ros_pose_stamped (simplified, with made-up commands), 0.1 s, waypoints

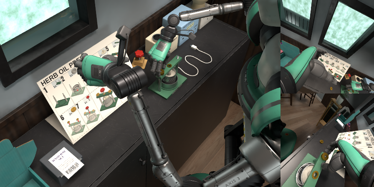R 377 -329 145, 1 0 -100, 40 92 0, 40, tips 15 19 124, 24 74 125, 6 74 125, -10 40 66, -21 39 60. L 494 65 545, 1 -84 -55, -100 -5 6, 96, tips 15 12 123, 21 -106 124, 4 -106 125, -13 -107 122, -28 -104 102. Base. Camera 275 698 1150, 12 -65 -75, -98 -19 0
right_pose: {position: {x: 0.3771, y: -0.3292, z: 0.1448}, orientation: {x: 0.203, y: 0.979, z: 0.000, w: 0.003}}
right_gripper: {position: 0.0401}
right_thumb: {thumb_x: 0.0148, thumb_y: 0.0189, thumb_z: 0.1240}
right_index: {index_x: 0.0238, index_y: 0.0740, index_z: 0.1253}
right_middle: {middle_x: 0.0063, middle_y: 0.0740, middle_z: 0.1250}
right_ring: {ring_x: -0.0099, ring_y: 0.0400, ring_z: 0.0657}
right_little: {little_x: -0.0214, little_y: 0.0392, little_z: 0.0595}
left_pose: {position: {x: 0.4940, y: 0.0652, z: 0.5447}, orientation: {x: 0.647, y: -0.596, z: 0.326, w: 0.346}}
left_gripper: {position: 0.0960}
left_thumb: {thumb_x: 0.0151, thumb_y: 0.0120, thumb_z: 0.1231}
left_index: {index_x: 0.0211, index_y: -0.1056, index_z: 0.1242}
left_middle: {middle_x: 0.0040, middle_y: -0.1062, middle_z: 0.1253}
left_ring: {ring_x: -0.0126, ring_y: -0.1069, ring_z: 0.1215}
left_little: {little_x: -0.0281, little_y: -0.1044, little_z: 0.1022}
base: {forward: 0.0000, left: 0.0000, turn_left: 0.000}

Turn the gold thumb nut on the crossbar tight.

right_pose: {position: {x: 0.3783, y: -0.3262, z: 0.1443}, orientation: {x: -0.149, y: 0.989, z: 0.002, w: 0.002}}
right_gripper: {position: 0.0321}
right_thumb: {thumb_x: 0.0153, thumb_y: 0.0239, thumb_z: 0.1240}
right_index: {index_x: 0.0238, index_y: 0.0690, index_z: 0.1253}
right_middle: {middle_x: 0.0063, middle_y: 0.0701, middle_z: 0.1249}
right_ring: {ring_x: -0.0099, ring_y: 0.0401, ring_z: 0.0649}
right_little: {little_x: -0.0212, little_y: 0.0392, little_z: 0.0595}
left_pose: {position: {x: 0.4945, y: 0.0654, z: 0.5441}, orientation: {x: 0.647, y: -0.596, z: 0.326, w: 0.346}}
base: {forward: 0.0005, left: 0.0002, turn_left: 0.001}
